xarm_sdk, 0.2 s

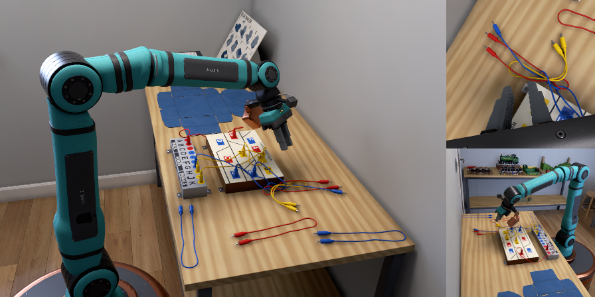R 696 -27 942, 22 -38 -90, -87 -50 -1, 22. Camera 20 -981 1604, 37 78 -51, 90 -43 1
arm.set_servo_cartesian([696.4, -27.3, 941.5, -179.6, -26.2, -60.5])
arm.set_gripper_position(168)

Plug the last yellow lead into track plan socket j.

arm.set_servo_cartesian([690.5, -35.0, 954.6, -180.2, -25.5, -59.0])
